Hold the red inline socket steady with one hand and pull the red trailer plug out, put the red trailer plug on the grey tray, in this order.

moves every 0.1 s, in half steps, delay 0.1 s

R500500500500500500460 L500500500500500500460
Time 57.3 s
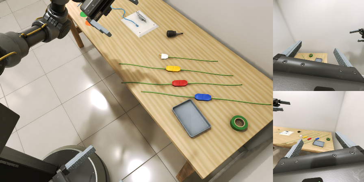C559 R475614270571507570569473433110e422663190 L483591365571507430433536435110e400637421

R503500507500500502460 L504506501500498502460
R506498515499500504460 L514518502501494506460
R515500531499500506460 L530538505502488514460
R529504545498502510464 L547560507504482525473
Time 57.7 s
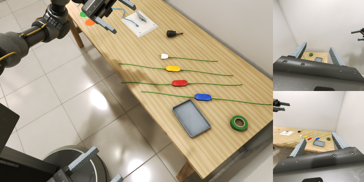C559 R476613273571509570569474433073e424661192 L486594365573511433434533433064e399636422

R542514555496502514500 L557576509503478531500
R550520556496502514500 L563584512505476533500
R554528555496502514500 L563590512505474535500
R555532551498502514500 L563590512505474535500
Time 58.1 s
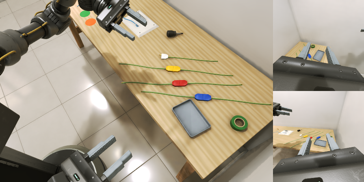C559 R485617284571517569571479432051e428659203 L497610367578529445438522424052e401630424

R555536549498502516500 L561590509505472535500
R557538547498502516500e505496547 L561590509505472535500
R556540543496502514500e505492543 L559588513505474533500e547448499
R556540541496502514500 L556588515505474533500e564484482
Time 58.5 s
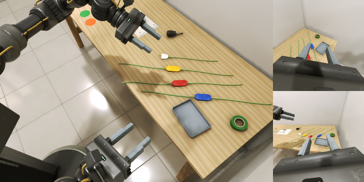C559 R496624293569525568572485432051e429658212 L509627369578548459449511415052e407619426

R555542539496502514500 L555588513505474533500e580516464
R554544541498502514500 L555590511505474533500e589532451
R555548539498502514500 L555590509505474535500e589524447
R555550539498502516500 L554592506505474535500e585504448
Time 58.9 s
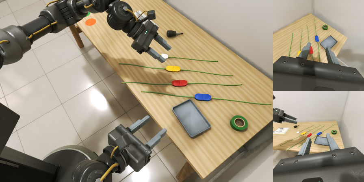C559 R507633301567533566572490432051e431655218 L520644372571565473462503407052e423623418

R553552537496502516500e521466519 L552590506507474535500e580484452
R551552536498502514500e527460510 L547590507507474535500e576478453
R547554534498502514500 L547590509507472535500e577480445
R544558531498502514500 L545592509505472535500e577484437
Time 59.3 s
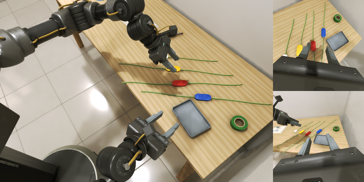C559 R517643309564541565572496431051e435648222 L529662373557581487479499402052e438620408

R536554528496502512500e517464519 L541594508505474533500e578492425
R527544520496502510500e517466509 L535592507505474533500
R517526511499502506500 L526580504506478529500
L516558500505484521500
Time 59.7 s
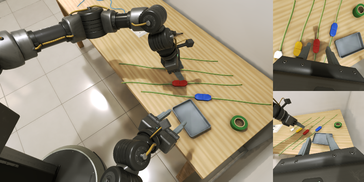C559 R522652313562547563572499430051e438643225 L536680375539592497495499400052e452619393

L508532501502490510500
R498498500 L502514500
hold
hold
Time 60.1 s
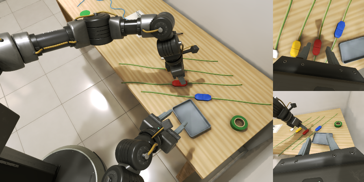C559 R522652313562547563572500430051e438643225 L537684375535594500500500400052e455619389

hold
hold
hold
hold
hold
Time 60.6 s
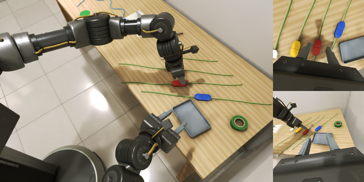C559 R523652313562547563572500430051e438643225 L538684375535594500500500400052e455620389

hold
L502508500
R498498498 L504518501
L506534501500498502500
L506546501
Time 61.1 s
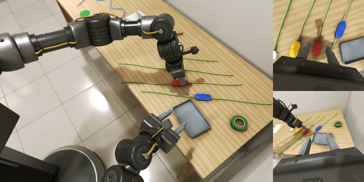C559 R522652313562547563572500430051e438643225 L538687376534594500500500400052e455621388

L506548501
L504540503
L504524501
L500512500
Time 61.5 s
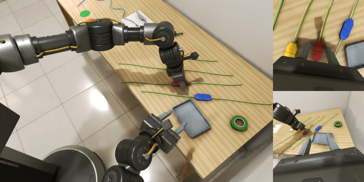C559 R522652313562547563572500430051e438643225 L539695376534594500501500400052e456624385

L500504498
R500500500 L500502500
hold
L500500500502500500460
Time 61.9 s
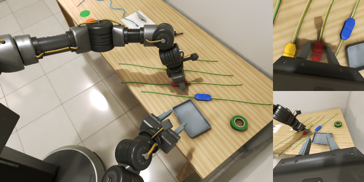C559 R522652313562547563572500430051e438643225 L539696376534594500501500400052e456624385

L500498500502500500460
L498498500500500500460
L498498500500500500460
hold
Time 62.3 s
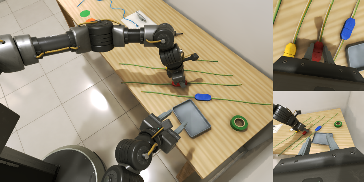C559 R522652313562547563572500430051e438643225 L539696376534594500501500400031e456624385

L500500500
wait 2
L500486498500494500500
L499468496500490500500
L500438490498480502500
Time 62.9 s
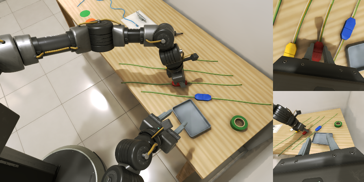C559 R523652313562547563572500430051e438643225 L539695376534594501503500400031e456623385

L497418479497472504500
L496408463497466504500
L494408444499466504500e531442468
L494420432499466504500e534418465
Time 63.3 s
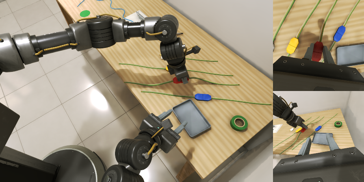C559 R522652313562547563572500430051e438643225 L539680371532595506521499402031e460615382

L494432422499466504500e538404453
L491446414499464506500e535404441
Re500500500 L488458405499464506500e534418426
L489468399499464506500e530432414
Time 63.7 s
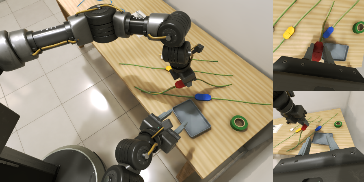C559 R522652313562547563572500430051e438643225 L538668356528595512543499410031e467598372

L490476393499464504500e527442401
L490486395499464504500e522458396
L489494399499466504500e519470390
L492498420497472504500e512480411
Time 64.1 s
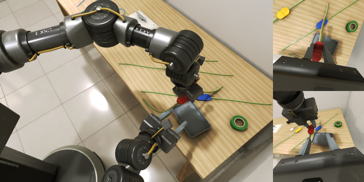C559 R522652313562547563572500430051e438643225 L536664336522596517563500422031e471589352

L494500444498482502500e508486432
L496500471498490502500e501492468
hold
L498500498500500500500
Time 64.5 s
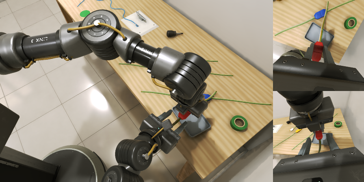C559 R522652313562547563572500430051e438643225 L535664326518597518572500430031e472588344

hold
hold
hold
L500500500
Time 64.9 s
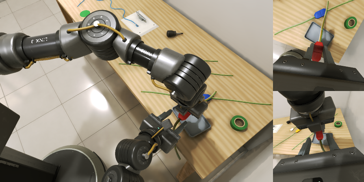C559 R522652313562547563572500430051e438643225 L535664326518597518572500430031e472587344

hold
hold
hold
hold
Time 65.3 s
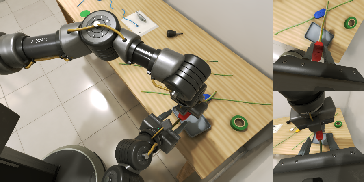C559 R523652313562547563572500430051e438643225 L535664326518597518571500430031e472587344

hold
hold
hold
hold
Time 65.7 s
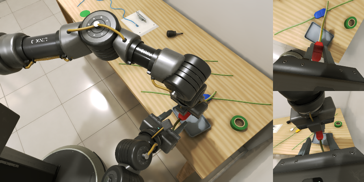C559 R523652313562547563572500430051e438643225 L535664326518597518571500430031e472587343

hold
hold
hold
hold
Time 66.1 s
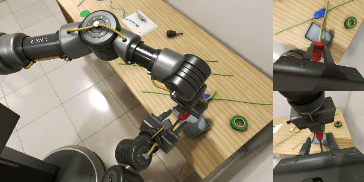C559 R522652313562547563572500430051e438643225 L535664326518597518571500430031e472587344

hold
hold
hold
hold
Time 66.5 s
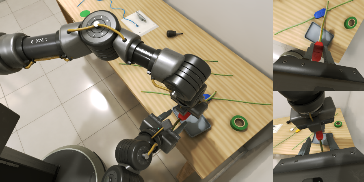C559 R522652313562547563572500430051e438643225 L535664326518597518571500430031e472587344

hold
hold
hold
hold
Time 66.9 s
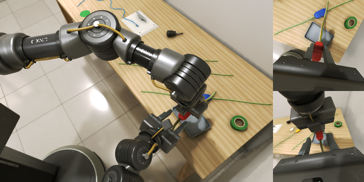C559 R523652313562547563572500430051e438643225 L535664326518597518571500430031e472587344

hold
hold
hold
hold
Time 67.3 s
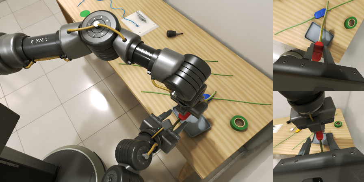C559 R523652313562547563572500430051e438643225 L535664326518597518571500430031e472587344

hold
hold
hold
hold
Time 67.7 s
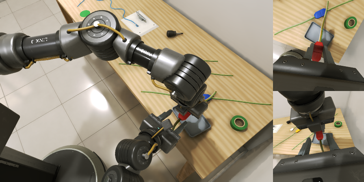C559 R522652313562547563572500430051e438643225 L535664326518597518571500430031e472587344

hold
hold
hold
hold
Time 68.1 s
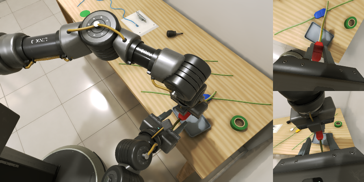C559 R523652313562547563572500430051e438643225 L535664326518597518571500430031e472587344

hold
hold
hold
hold
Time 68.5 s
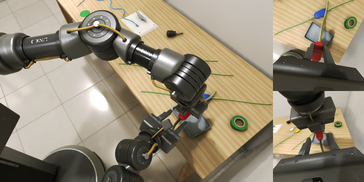C559 R523652313562547563572500430051e438643225 L535664326518597518571500430031e472587344

hold
R500500500
R503504505
R507510509
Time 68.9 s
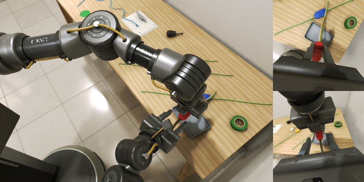C559 R523652313562547563572500430051e438643226 L535664326518597518571500430031e472587344

R514520516
R521532519
R525538524
R521542523e506476525
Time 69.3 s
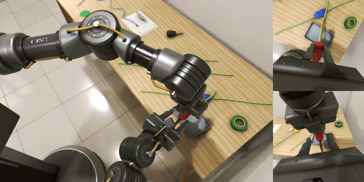C559 R526657316562547563572500430051e438640230 L535664326518597518571500430031e472587344

R516538517
R511528510
R505520505
R502510502
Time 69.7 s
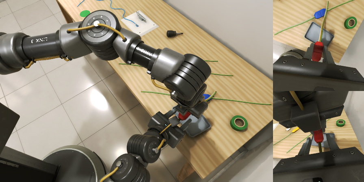C559 R529663320562547563572500430051e439637233 L535664326518597518571500430031e472587344

R500504502
hold
R500500500500500502460
R500500500500500502460
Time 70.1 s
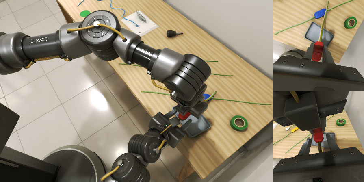C559 R529664320562547563572500430051e439637234 L535664326518597518571500430031e472587344

R500498500500500500460
R498500500500500500468
hold
hold
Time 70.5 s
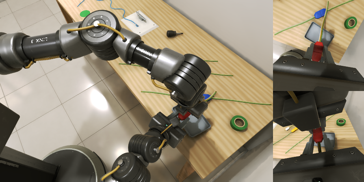C559 R529664320562547563572500430031e439637234 L535664326518597518571500430031e472587344

hold
hold
hold
hold
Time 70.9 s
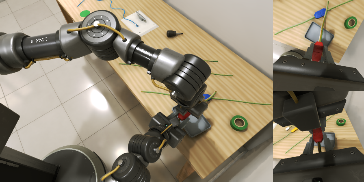C559 R529664320562547563571500430031e439637234 L535664326518597518571500430031e472587344

hold
R496498497
R493498495
R487498490
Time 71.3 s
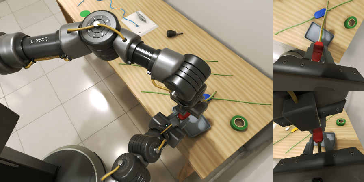C559 R529664320562547563571500430031e439637233 L535664326518597518571500430031e472587343

R482498483
R479496479
R475496478
R475496480
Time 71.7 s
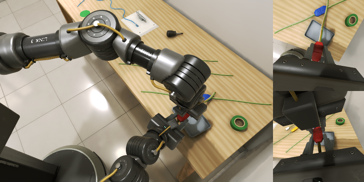C559 R527664318562547563571501430031e438640230 L533664324516597517571500429031e472587343

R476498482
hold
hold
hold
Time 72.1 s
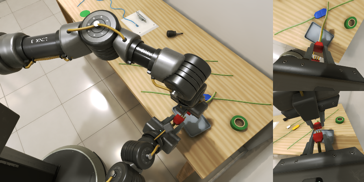C559 R524664315561547563572500430031e437643226 L535664326518597518571500430031e472587344

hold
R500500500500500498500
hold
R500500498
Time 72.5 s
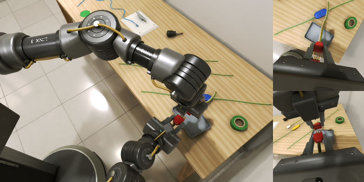C559 R524664315562547563572500430031e437644226 L535664326518597518571500430031e472587344

hold
hold
hold
hold
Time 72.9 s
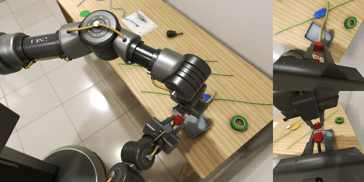C559 R524664315562547563572500430031e437644226 L535664326518597518571500430031e472587344

hold
hold
hold
hold
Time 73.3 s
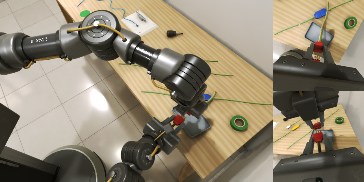C559 R524664315562547563572500430031e437644226 L535664326518597518571500430031e472587344

hold
hold
hold
hold
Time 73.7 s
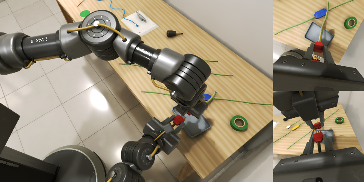C559 R524664315562547563572500430031e437644226 L535664326518597518571500430031e472587344

hold
hold
hold
hold
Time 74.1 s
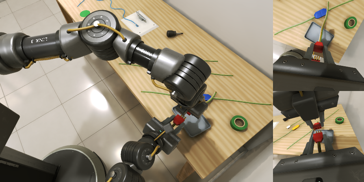C559 R524664315562547563572500430031e437644226 L535664326518597518571500430031e472587344

hold
hold
hold
L500498512500504500500
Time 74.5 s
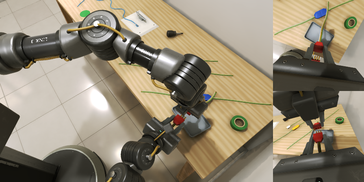C559 R524664315562547563572500430031e437644226 L535664326518597518571500430031e472587344

L502498529500508498500e497486530
L506498556500518498500e493490560
L506498580501526496500e489492583
L507504596501532496500e483498599
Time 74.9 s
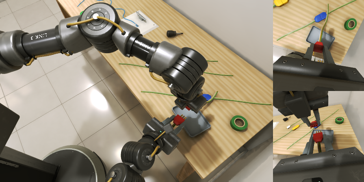C559 R524664315562547563572500430031e437644226 L536664335521596517564500423031e471586353

L508510602501534496500
L508518602503536496500
L509524599503536496500
L508536594501536496500
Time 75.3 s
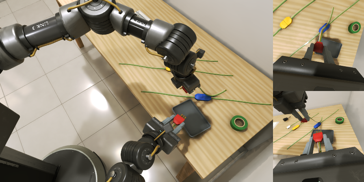C559 R524664315562547563572500430031e437644226 L537667355527596512544500410031e466587371

L507548588501534496500
L506562578501534494500
L506572568501536494500
L504582551503536494500
